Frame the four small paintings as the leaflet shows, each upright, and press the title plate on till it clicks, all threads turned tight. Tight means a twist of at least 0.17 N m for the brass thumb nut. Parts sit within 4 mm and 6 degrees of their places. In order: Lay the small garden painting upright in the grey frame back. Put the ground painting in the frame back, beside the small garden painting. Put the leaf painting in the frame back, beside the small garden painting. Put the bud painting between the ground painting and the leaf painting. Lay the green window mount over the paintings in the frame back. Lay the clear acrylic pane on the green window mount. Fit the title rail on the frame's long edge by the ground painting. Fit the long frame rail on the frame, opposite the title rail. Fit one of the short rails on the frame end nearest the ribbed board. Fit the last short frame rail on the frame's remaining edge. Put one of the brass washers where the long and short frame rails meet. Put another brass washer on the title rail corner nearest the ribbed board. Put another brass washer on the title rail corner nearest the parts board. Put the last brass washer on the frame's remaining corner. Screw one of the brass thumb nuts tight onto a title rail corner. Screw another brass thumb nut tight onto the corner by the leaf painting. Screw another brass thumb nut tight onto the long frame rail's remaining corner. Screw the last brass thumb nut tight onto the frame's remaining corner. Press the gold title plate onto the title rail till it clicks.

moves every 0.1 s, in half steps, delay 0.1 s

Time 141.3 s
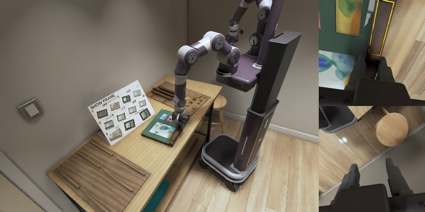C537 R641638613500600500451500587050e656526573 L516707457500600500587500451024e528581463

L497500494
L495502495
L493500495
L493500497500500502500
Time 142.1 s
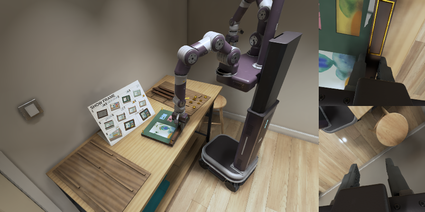C537 R641638613500600500451500587050e656526573 L516707457501600500587500452024e528581463

L500494502
hold
L502498500
hold
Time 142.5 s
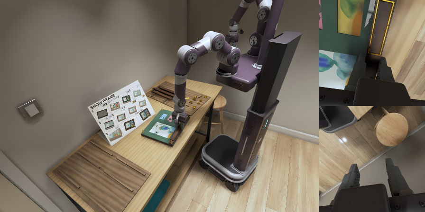C537 R640638613500600500451500587050e656526573 L516707457500600500587500451024e528581463

L502500502
L502502502
L502502500
hold
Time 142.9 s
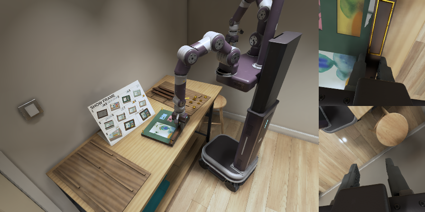C537 R640638613500600500451500587050e656526573 L516707457500600501587500452024e528581463

hold
L501502504
L502502510
hold
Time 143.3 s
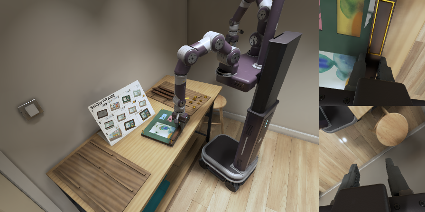C537 R641638613500600500451500587050e656526573 L516707457500600500587500452024e528581463

L501500508
L503500504
L502500502500500498500
hold
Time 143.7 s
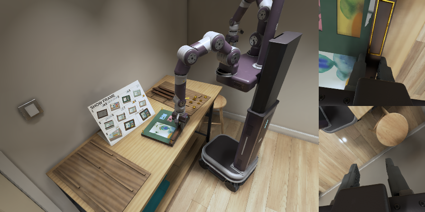C537 R640638613500600500451500587050e656526573 L516707458500600500588500452024e528581464

L502498502
L502494500
L504494499
L502498500
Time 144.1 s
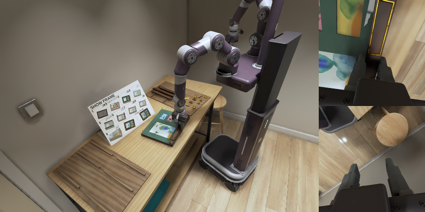C537 R640638613500600500451500587050e656526573 L516707457501600500587499452024e528581464

L502500500
L502500500
L502502500
hold
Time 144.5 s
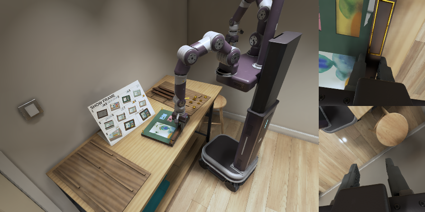C537 R640638613500600500451500587050e656526573 L516707457501600500587499452024e528581463

L502502502
hold
hold
L504502501
L506500501
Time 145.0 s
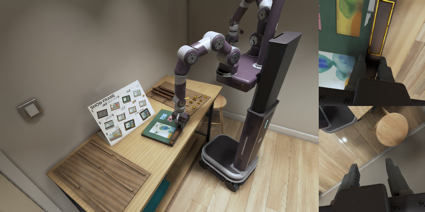C537 R641638613500600500451500587050e656526573 L516707457501600500588499452024e528581463

hold
L506502499
L508500499
L510500498
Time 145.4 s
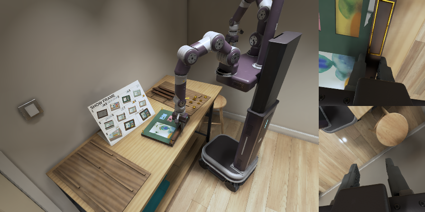C537 R640638613500600500451500587050e656526573 L517707457500600500588500452024e528581463

L510502496
L510500496
L508498497
L506494499500498500500
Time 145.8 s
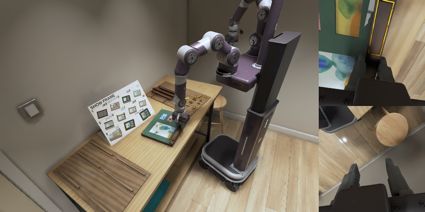C537 R640638614500600500451500587050e656526573 L517707457500600500587500452024e528581463

L502494502
L502498502
L502500502500502500500
L502502502500504500500
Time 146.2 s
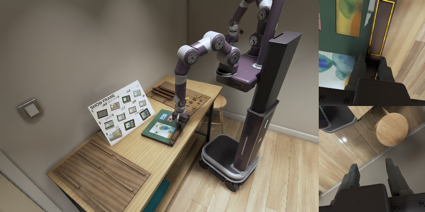C537 R640638613500600500451500587050e656526573 L517707457500600500588500452024e528581463

L502502500500506498500
L502502500500504500500
L502502500500500500500
L502502500500494500500
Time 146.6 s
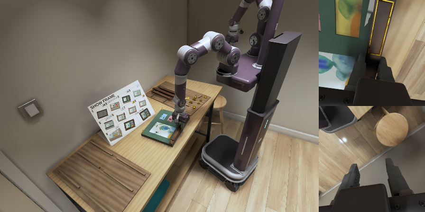C537 R641638613500600500451500587050e656526573 L517707457500600500587500451024e528581463

L502502502500490500500
L500500502
L502500500500498500500
hold
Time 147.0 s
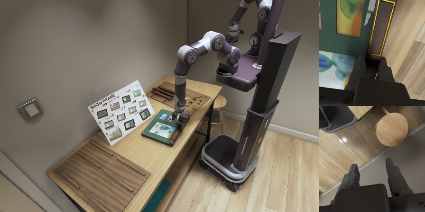C537 R640638613500600500451500587050e656526573 L516707457500600500588499453024e528581464

L504502497
L503500495
L501500494
L501500494
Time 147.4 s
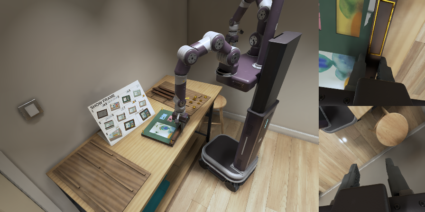C537 R640638613500600500451500587050e656526573 L517707457500600500588500453024e528581463

L503502493
L501500494
L499500494
L497500496500502500500
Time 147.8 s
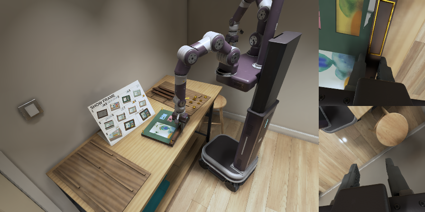C537 R640638614500600500451500587050e656526573 L516707457500600500588500452024e528581463

L497500496500506500500
L498500498498510500500
L498500500
L498502502500502500500
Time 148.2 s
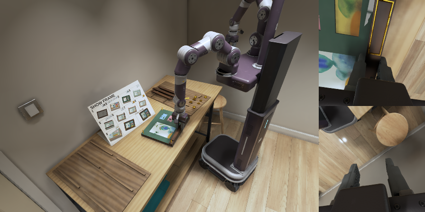C537 R641638613500600500451500587050e656526573 L516707457501600500587499450024e528581463

L500500502500494500500
L500500502500490500500
L500500502500490500500
L498500500
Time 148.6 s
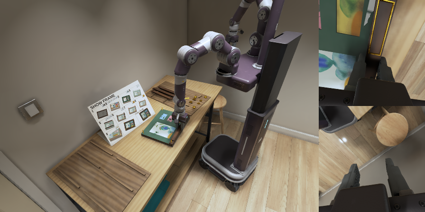C537 R641638613500600500451500587050e656526573 L516707457501600500588499453024e528581463

L496502501
L494500501
L492500501
L492500501500498502500
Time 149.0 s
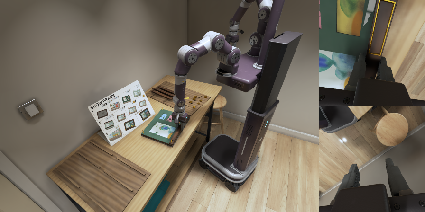C537 R641638613500600500451500587050e656526573 L516707457501600500588499453024e528581464

L494496499500508502500
L498494498500516502500
L500494498498514502500
L500498500498508502500
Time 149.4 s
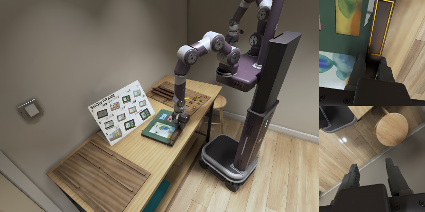C537 R640638613500600500451500587050e656526573 L516707457501600500586499449024e528581463

L500500500500500500500
L500500500500498500500
hold
hold
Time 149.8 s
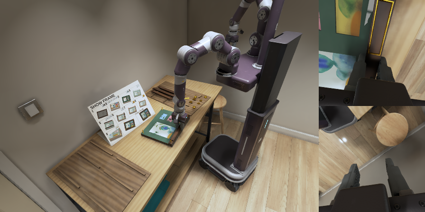C537 R641638613500600500451500587050e656526573 L516707457501600500586499450024e528581463

L502498500500500500512
hold
hold
hold
L502496502
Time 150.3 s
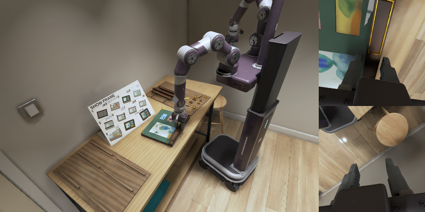C537 R640638613500600500451500587050e656526573 L516707457501600500587499450036e528581463

L502478502
L501458506500498502500
L500448526500490502500
L501446553500480502500
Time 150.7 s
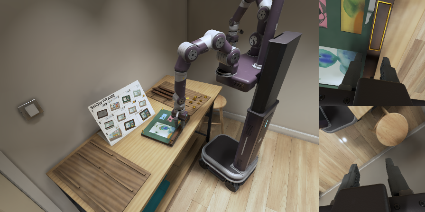C537 R640638613500600500451500587050e656526573 L516703457500600500587500450036e529577464

L501466579502472500500
L500488595502466500500
L497498602502462500500e487498579
Re502500498 L497500602502460500500e500502585
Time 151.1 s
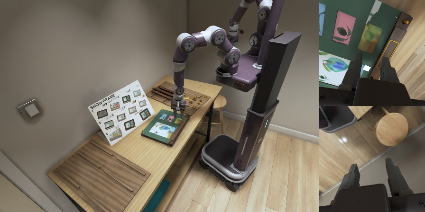C537 R641638613500600500451500587050e656526573 L515695475499600500596501472036e528569476

L499500602500462498500e504502586
Re500498502 L499498604500462498500e508502586
L497498604500462500500
L499498604502462500500
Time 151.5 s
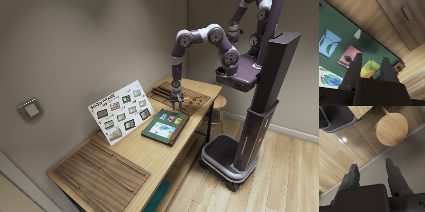C537 R640638613500600500451500587050e656526573 L514696497500600499600500502036e528569495

L501500603502460500500
L500500601502462500500
L500498601502462502500
L501498603502462502500
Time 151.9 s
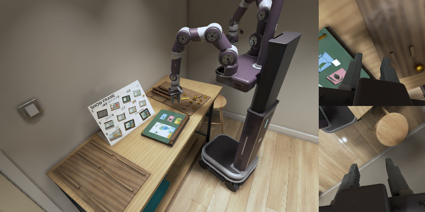C537 R640638613500600500451500587050e656526573 L513696520500600499595500530036e530570512

L499498604504462499500
L500500601504462499500
L500500597502462500500
L499498591502464500500
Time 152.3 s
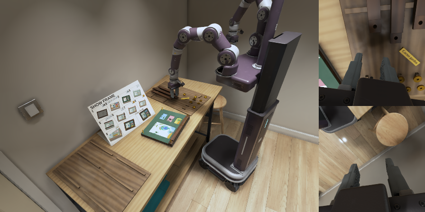C537 R640638614500600500451500587050e656526573 L513696542500600499582501557036e535573527

L499500579502470500500
L500504563502476500500
L501510540502484500500
L502514522502492500500
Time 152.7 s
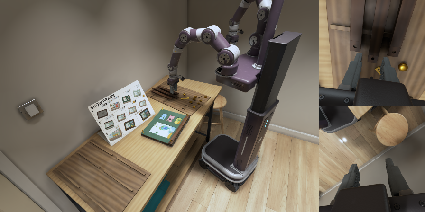C537 R641638614500600500451500587050e656526573 L512696558500600499569501573036e538577537

L502508510
hold
hold
hold
hold
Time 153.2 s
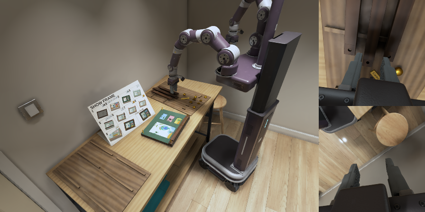C537 R641638613500600500451500587050e656526573 L512698560500600499567500574036e538579539

L486502510
L468506526
L452510538500498500500
L439512551
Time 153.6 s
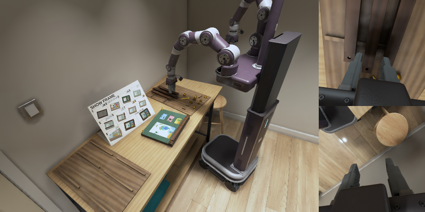C537 R641638613500600500451500587050e656526573 L507699564500600499567500574036e537582539

L436514553
L441516548
L459524533502500502500
L477532518
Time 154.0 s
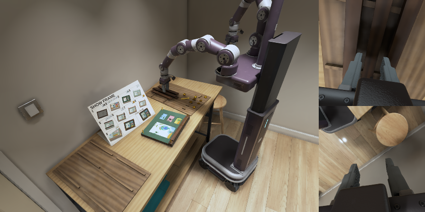C537 R640638614500600500451500587050e656526573 L494703575501600499567500575036e533596542

L489532508
L498524502
L502512500
hold
